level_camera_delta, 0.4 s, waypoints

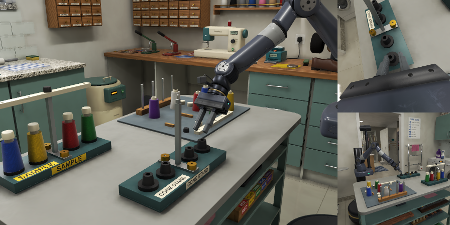R 105 370 982, -44 74 -52, -76 0 65, 28. Base. Camera 1274, 0 31 95, 100 1 0

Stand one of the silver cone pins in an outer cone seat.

R475462653498537503500 B500500500
